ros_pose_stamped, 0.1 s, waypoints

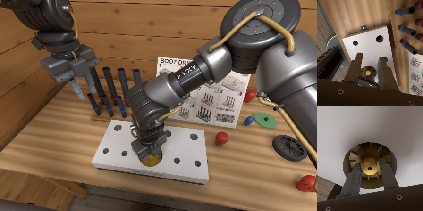R 348 73 69, 0 0 -100, 71 -70 0, 33. L 411 270 307, 0 0 -100, 88 -47 0, 28. Base. Camera 129 12 579, 68 10 -73, 14 -99 0
right_pose: {position: {x: 0.3479, y: 0.0730, z: 0.0692}, orientation: {x: 0.923, y: 0.384, z: 0.000, w: 0.002}}
right_gripper: {position: 0.0325}
left_pose: {position: {x: 0.4105, y: 0.2701, z: 0.3067}, orientation: {x: 0.858, y: 0.513, z: 0.002, w: 0.001}}
left_gripper: {position: 0.0285}
base: {forward: 0.0000, left: 0.0000, turn_left: 0.000}

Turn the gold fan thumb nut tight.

right_pose: {position: {x: 0.3482, y: 0.0732, z: 0.0687}, orientation: {x: 0.852, y: 0.523, z: 0.001, w: 0.002}}
left_pose: {position: {x: 0.4106, y: 0.2690, z: 0.3076}, orientation: {x: 0.861, y: 0.509, z: 0.002, w: -0.001}}
base: {forward: 0.0001, left: 0.0000, turn_left: 0.000}
